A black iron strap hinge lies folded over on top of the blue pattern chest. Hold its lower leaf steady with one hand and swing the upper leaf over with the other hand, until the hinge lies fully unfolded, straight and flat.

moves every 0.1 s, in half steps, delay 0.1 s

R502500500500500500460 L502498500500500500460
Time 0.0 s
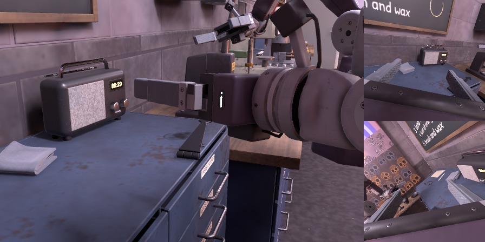C516 R518512492442507419427540556110e580463508 L497525362437508577578510562110e550460328

R504508493504498501460 L503504520496506499460
R509522479511496501460 L506510550491514496460
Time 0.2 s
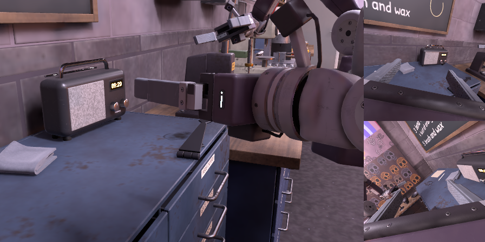C516 R518512492442507419427539556092e580463508 L497525362437508577578510562095e550460328

R512540466516496500460 L511520584484522494476
R516552457521494501460 L515526608478530493500
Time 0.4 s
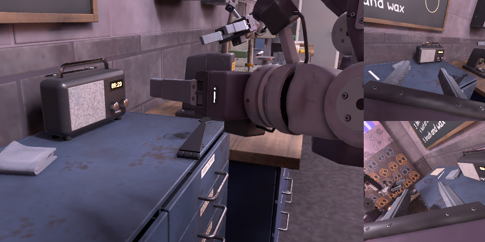C516 R519515489443511419426536556053e580462507 L497527369442513581582511557061e549459330

R518560450525492500462 L518530621475534492500
R518564450527490499500 L519534625475534490500
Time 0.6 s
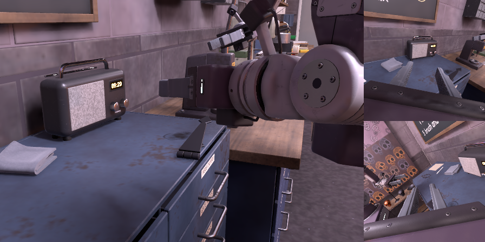C516 R521521484445517418425532558013e579461506 L499530381452521585588513546056e545456336

R518564450527490499500 L519536623475536490500
R519564452527490501500 L520536621473536490500
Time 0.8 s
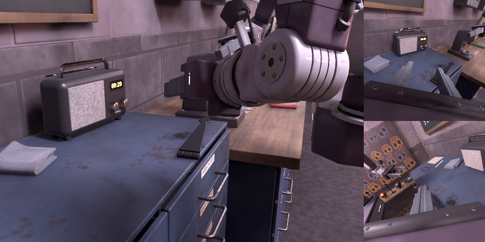C516 R522528479447524419423526558000e579460504 L500534394464530588593514534056e542454344

R519564452527492501500 L522538618473536492500
R519564454527492499500 L522538618475534492500
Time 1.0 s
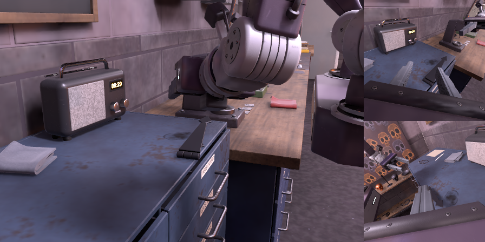C516 R524535474449531420421520558000e578459502 L502538406477540589597513520056e539452353

R517564454527492499500 L519540617475534492500
R518566456527490499500 L519540615475534492500
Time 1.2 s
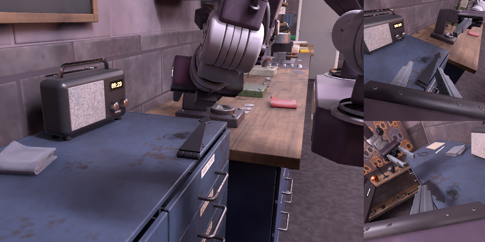C516 R526542469451539422419515557000e576458501 L504542419489548587599511506056e536451362

R518566456527490499500 L518540613475534492500
R518566456527492499500 L518542613475534492500
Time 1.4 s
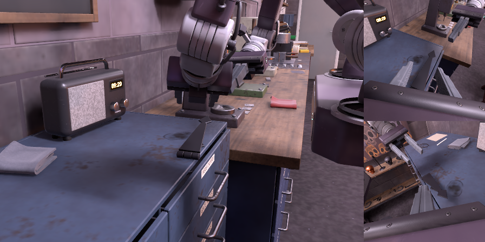C516 R527549464454546424417509555000e574458499 L506546431502556583599508493056e534451371

R515558461523494500500 L517536599478530493500
R513544470518494499500 L513528575482522494500
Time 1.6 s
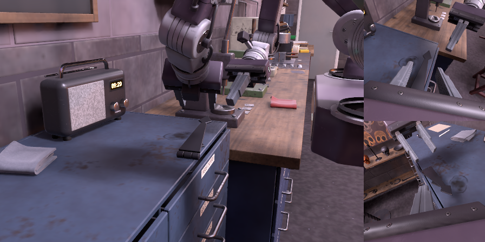C516 R529556460456552427416504554000e572459497 L508551442514562577598503480056e531453380

R510526483512496499500 L507516544489512497500
R506510492506498500500 L504506517
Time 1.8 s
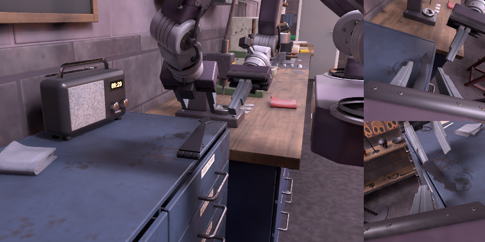C516 R530560457457556429415501552000e569460496 L509553450520567572596500473056e530456387

hold
L501498498502500501500
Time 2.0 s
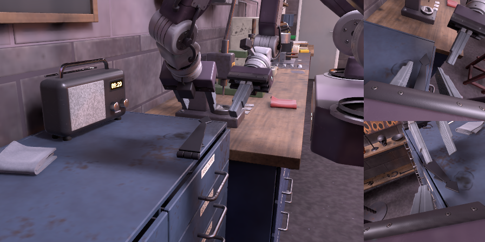C516 R530561457457557430415500552000e569460496 L509554451521567571596499472056e530457389

hold
hold
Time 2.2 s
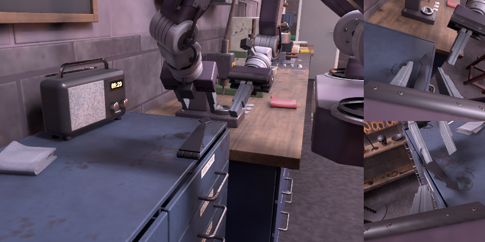C516 R530561457457557430415500552000e569460496 L509554451521567571596500472056e530457389

hold
hold
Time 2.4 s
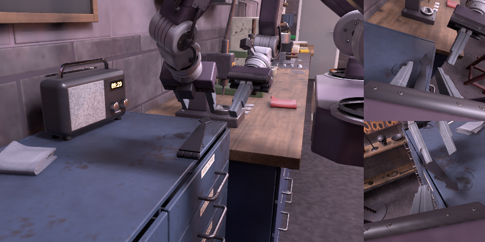C516 R530561457457557430415500552000e569460496 L509554451521567571596500472056e529457389

R503496497
L503496497
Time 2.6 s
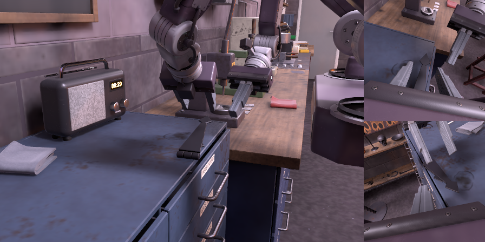C516 R530561457457557430415500552000e569460496 L509554451521567571596500472056e529457389

hold
hold
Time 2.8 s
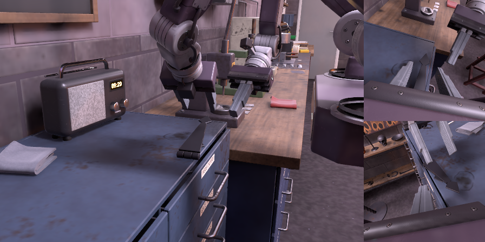C516 R530561457457557430415500552000e569459495 L509554451521567571596500472056e530457389

R500502494498502500500 L502502501
R491516471493512506500 L509520520
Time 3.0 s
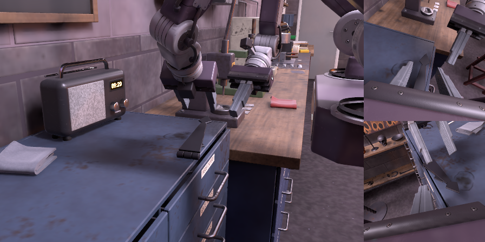C516 R530561457457557430415500552000e569459495 L509554451521567571596500472056e530457389

R480532445488522511500 L517540541
R469544436485530512500 L520552553
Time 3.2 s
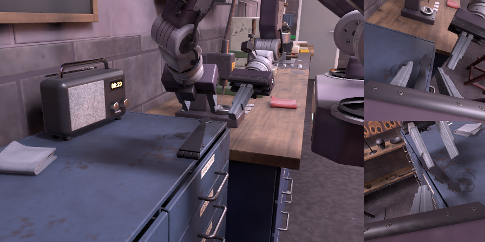C516 R529563453452554430417500557000e567461496 L510556453521567571596500472056e529458390

R463548443485532512500 L518552553
R463540466488528511500 L513542544
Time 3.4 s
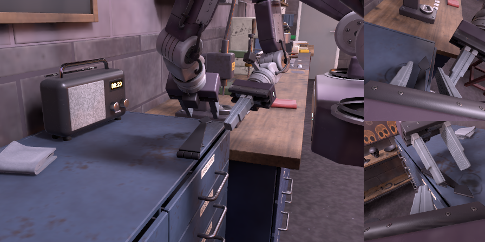C516 R525568446443547433424500565000e559470497 L512562459521567571596500472056e527461395

R469528485492520510500 L512528532
R482512494 L508514516
